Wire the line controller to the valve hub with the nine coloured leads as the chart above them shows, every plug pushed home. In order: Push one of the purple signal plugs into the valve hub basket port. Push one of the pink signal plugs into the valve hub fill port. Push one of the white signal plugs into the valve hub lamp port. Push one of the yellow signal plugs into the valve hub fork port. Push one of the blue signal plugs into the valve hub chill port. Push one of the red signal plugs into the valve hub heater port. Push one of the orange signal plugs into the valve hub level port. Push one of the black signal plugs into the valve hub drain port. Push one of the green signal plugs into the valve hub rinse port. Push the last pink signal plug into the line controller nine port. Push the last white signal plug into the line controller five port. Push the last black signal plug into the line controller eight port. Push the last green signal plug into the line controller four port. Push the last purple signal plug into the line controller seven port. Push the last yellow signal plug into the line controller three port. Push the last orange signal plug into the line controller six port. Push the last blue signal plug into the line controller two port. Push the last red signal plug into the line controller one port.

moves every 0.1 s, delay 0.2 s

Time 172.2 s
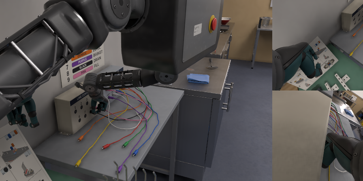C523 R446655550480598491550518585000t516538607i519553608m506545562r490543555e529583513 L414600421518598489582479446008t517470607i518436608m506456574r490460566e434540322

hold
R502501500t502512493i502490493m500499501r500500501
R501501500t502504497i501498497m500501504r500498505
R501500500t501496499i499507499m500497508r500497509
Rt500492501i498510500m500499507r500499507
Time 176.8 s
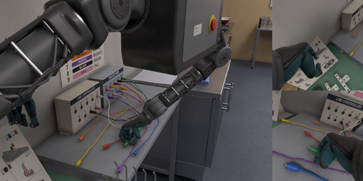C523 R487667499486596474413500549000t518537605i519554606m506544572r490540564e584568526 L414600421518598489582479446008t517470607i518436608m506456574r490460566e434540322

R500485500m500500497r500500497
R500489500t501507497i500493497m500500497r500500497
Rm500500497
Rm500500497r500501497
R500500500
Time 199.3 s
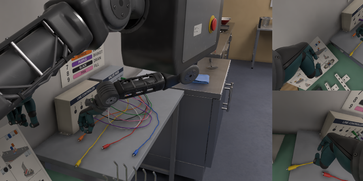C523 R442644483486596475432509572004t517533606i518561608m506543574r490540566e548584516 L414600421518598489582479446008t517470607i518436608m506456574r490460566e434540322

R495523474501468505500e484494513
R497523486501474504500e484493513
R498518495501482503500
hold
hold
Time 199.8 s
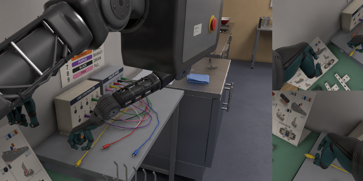C523 R440655469493596472404501527005t517533606i518561608m506543574r490540566e541581522 L414600421517598489582479446008t517470607i518436608m506456574r490460566e434540322

hold
hold
R500511497
R500522494
R500526494
R499520497
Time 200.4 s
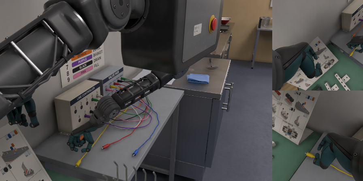C523 R440657469493596472403500523005t517533606i518561608m506543574r490540566e539581522 L414600421518598489582479446008t517470607i518436608m506456574r490460566e434540322

R500514500
R500509500t500505500i500495500
R500505500
R499503500i501495500
R500502500t500499500i501495500
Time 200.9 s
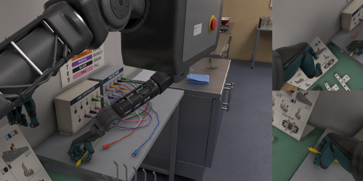C523 R440667467493596472403500523003t517534607i518560608m506543574r490540566e538583517 L414600421518598489582479446008t517470607i518436608m506456574r490460566e434540322

Rt501500498i501497498m500500499
Rt501505496i501493495m500500497r500500497
R501500500t501511493i502490493
R500496500t500509495i501493496m500500497r500500497
R500491500t500505498i500495499m500500497r500500497
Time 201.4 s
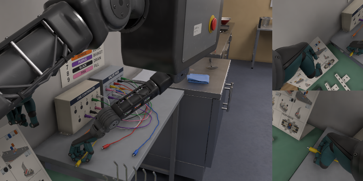C523 R439667467493596472403500523000t518536606i519555607m506543573r490540565e538583517 L414600421518598489582479446008t517470607i518436608m506456574r490460566e434540322

R500486500t501504499i500496499m500500497
R500484500i501496499m500500497r500500497
R500489501t501505498i501495498m500500497r500501497
Rm500500497
hold
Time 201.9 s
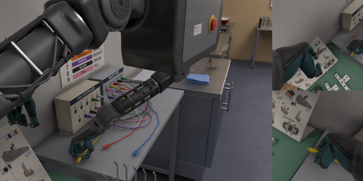C523 R440663467493596472403500524000t517537606i519554607m507543568r490540560e539582519 L414600421518598489582479446008t517470607i518436608m506456574r490460566e434540322

Rm500500497r500501498
hold
R500495501500503500500
R501485503499507499500m500501499r500501499e505500503
R503477509499513498500e511500503
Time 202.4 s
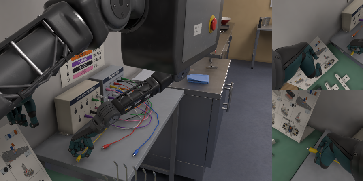C523 R440662467493596472403500524000t517537606i519554608m507543564r490542557e539582519 L414600421518598489582479446008t517470607i518436608m506456574r490460566e434540322

R505472519499520497500e517501501
R509473526499525496500e521501497
R510476532499527496500t501507497i501494497m500501500e520501497
R511481536499527496500t501508496i501493496e518501497
R511485538498528496500t502510495i502491495e515501497
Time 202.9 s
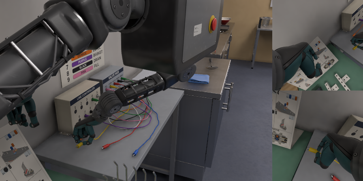C523 R442651473489595472412504548000t517537606i519554608m507544563r490543556e546582519 L414600421518598489582479446008t517470607i518436608m506456574r490460566e434540322

R511488539498528496500t502511495i502490494
R511490540499527496500t502512494i500489493
R511492540499527495500
R510494540499527495500t503512494
R509495540499527496500i502489493e500502496
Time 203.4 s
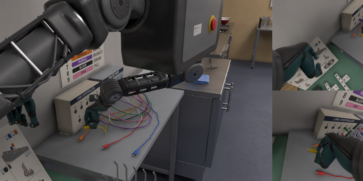C523 R448642495482596477449511585000t516538605i520553607m507545563r490543556e553583518 L414600421518598489582479446008t517470607i518436608m506456574r490460566e434540322

R509496540499527496500e498501497
R509497541499527496500e495502496
R508498541499527496500t503508496i502492496e492503495
R507499541499527496500t503509495i502491495e489503496
R505499541499527496500t502506497i501494497
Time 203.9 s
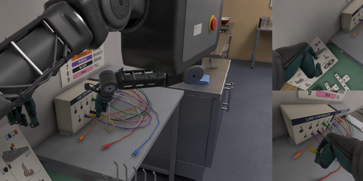C523 R452640515479596483495516599000t516538606i519553607m507545563r490543556e554583516 L414600421517598489582479446008t517470607i518436608m506456574r490460566e434540322

R503500540498526496500
R501501536498524496500t501505498
R498502531499520497500i500494497
R493502524500515497500
R491502517500510498500
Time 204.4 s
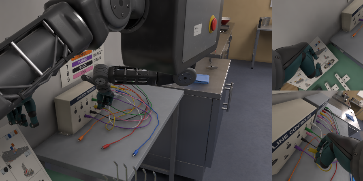C523 R455640535479597489539518590000t517537606i520554608m507545563r490543556e547585514 L414600421517598489582479446008t517470607i518436608m506456574r490460566e434540322

R488501510
R490500505
hold
hold
hold
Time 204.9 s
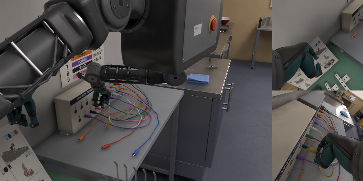C523 R450641542480598491550518585000t517537606i519554608m507545563r490543556e538585513 L414600421517598489582479446008t517470607i518436608m506456574r490460566e434540322

hold
hold
R496501502
R492502504
R490501504
R491500503
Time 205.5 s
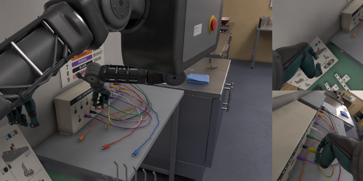C523 R449641542480598492550517585000t517537606i519554608m507545563r490543556e537584513 L414600421518598489582479446008t517470607i518436608m506456574r490460566e434540322

R493500503
R493500503
R493499503
R493498502
R490496503t502507497i501493496e491497504
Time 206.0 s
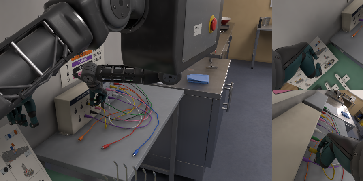C523 R445641544480598491550517585000t516537606i519554608m507545563r490543556e533584513 L414600421518598489582479446008t517470607i518436608m506456574r490460566e434540322

R487494504t502508496i501492495e490496505
R489495504t503510495i502491494
R490495503t503511494i502490493
R489495502t503512494i502488493
R489496502t502513493i501487492
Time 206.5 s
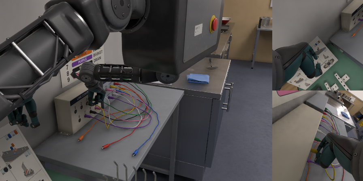C523 R444641544481598491550517585000t516538606i520554609m507545563r490543556e530583515 L415600421518598489582479446008t517470607i518436608m506456574r490460566e434540322

R489497502
R490498503
R493499502
R497499502
R501500500
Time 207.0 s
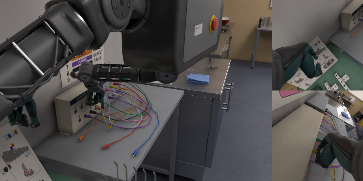C523 R443641545481598491550517585000t515539606i519554608m507545563r490543556e529582514 L415600421518598489582479446008t517470607i518436608m506456574r490460566e434540322

R504501499
R504502499
Rt502509495i502490495
Rt502510494i502490494
Rt502512493i502488493
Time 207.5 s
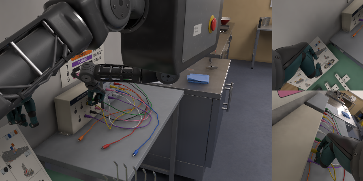C523 R443641544480598492549518585000t517538607i519553608m507545563r490543556e531583514 L414600421518598489582479446008t517470607i518436608m506456574r490460566e434540322

Rt502513492i502487492
Rt502512493i501489493m500500501r500500501
R501500500t501504497i499498496m500499505r500499504
Rt501496499i499506499m500499506r500498508
Rt501492501i499510500m500498508r500500507
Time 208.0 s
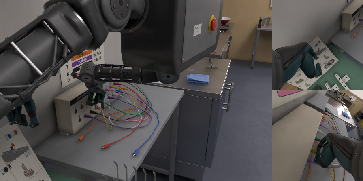C523 R443641544480598492550517585000t517538607i520553608m507545563r490543556e531583514 L414600421517598489582479446008t517470607i518436608m506456574r490460566e434540322

Rt500491502i498510501m500498505r500499505
Rt500495500m500500505r500499503
R500496500t500499499i499502500
R502490499
R506484493t499489501i499511500
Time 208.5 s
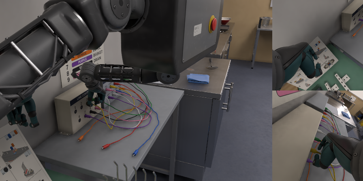C523 R444641544480598492550517585009t518529607i517565608m507543573r490541565e531583514 L414600421518598489582479446008t517470607i518436608m506456574r490460566e434540322

R510480482501500501500t498485502i498515501
R507485464502499502500
R498496446502498504500e507507480
R487510436502498506500e499507474
R482521436503497508500t500499500e495507470
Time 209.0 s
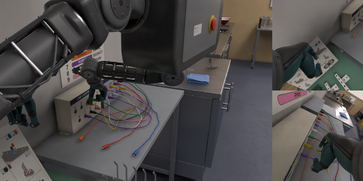C523 R446634535478597493548517586030t516516608i516579609m507544574r490540566e535584512 L415600421518598489582479446008t517470607i518436608m506456574r490460566e434540322

R481529442504497509500e494505471
R482533450505497510500e493503474
R486534463504497509500e494502481
R491532477503497507500
R496524490502498505500
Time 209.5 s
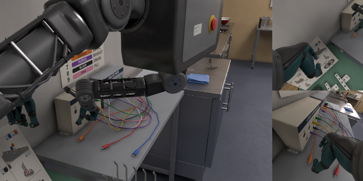C523 R437646506464593499542517589032t516515608i516579609m507544574r490540566e533587499 L414600421517598489582479446008t517470607i518436608m506456574r490460566e434540322

R499512496
hold
hold
hold
hold
hold
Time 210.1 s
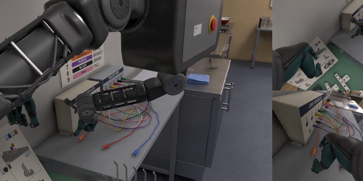C523 R435654502459591500539517591032t516515608i516579609m507544574r490540566e532588495 L414600421518598489582479446008t517470607i518436608m506456574r490460566e434540322

R489507508
R479515515
R477520515
R485521509
R493519503
R496513501
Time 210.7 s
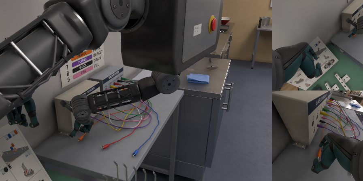C523 R429659506459591500539517591032t516515608i516579609m507544574r490540566e525586495 L414600421517598489582479446008t517470607i518436608m506456574r490460566e434540322

R500507500
R504503499
R509500496
R513500495
R513500495
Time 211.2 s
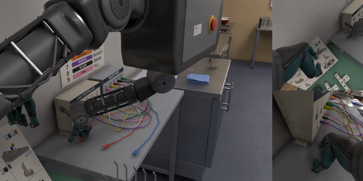C523 R427665507459591500539517591032t516515608i516579609m507544574r490540566e521585494 L414600421518598489582479446008t517470607i518436608m506456574r490460566e434540322

R512500496
R509499495
R509500495e508502503
R506500498
hold
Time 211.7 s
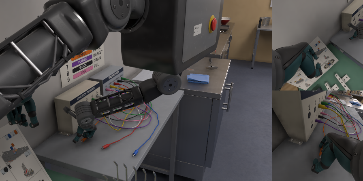C523 R433665505459591500539518591032t516515608i516579609m507544574r490540566e527587493 L414600421518598489582479446008t517470607i518436608m506456574r490460566e434540322

hold
hold
R498491500
R498482501
R499483501500497500500
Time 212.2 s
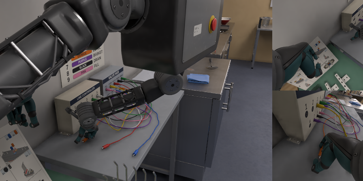C523 R435665504459591500539517591032t516515608i516579609m507544574r490540566e529587494 L414600421518598489582479446008t517470607i518436608m506456574r490460566e434540322

R503490500501493500500
R506493499502486500500
R506491499503479500500t500504498i501494499
R507490502504471500500t501511498i502488499e526497531
R507490504505466500500t501511498e527493539
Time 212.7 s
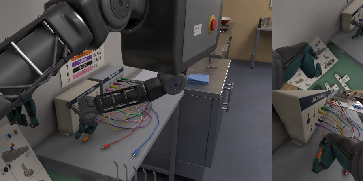C523 R435658504459591497530516594032t516515608i516579609m507544574r490540566e533588497 L414600421518598489582479446008t517470607i518436608m506456574r490460566e434540322

R508492506505464500500t501511499i501488499e526490543
R506493507504463501500i501495500e523486543
R505495509504463501500i501495500e519483544
R504497512504463500500t500503500i500499500e513479544
R503501513504464500500t500497499i500495498m500500499e506478542
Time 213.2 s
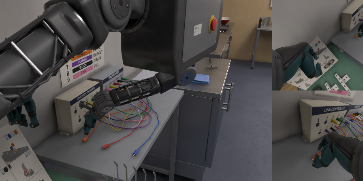C523 R439654505466592483474509596010t517529606i518564608m507544574r490540566e546584516 L414600421518598489582479446008t517470607i518436608m506456574r490460566e434540322

R500502512504464500500t500499500i500499500m499500500e500476540
R499505510504464500500t500500499i500498499e493475537
R499506509504464500500t501507498i501495498m500500498r500500498e486474534
R499505507504469501500t500501500i500499500m500500501r501500500e483475528
R499504505503476501500t501504499i501496499m500500499r500500499e482480521
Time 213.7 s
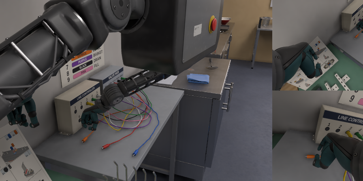C523 R440654510482594473421502562008t517529606i518561607m506544574r490540566e548573536 L414600421518598489582479446008t517470607i518436608m506456574r490460566e434540322

R499503502501486500500t500500502i499503502m500500502r500500501
Rm500500501
Rr500500501
hold
hold
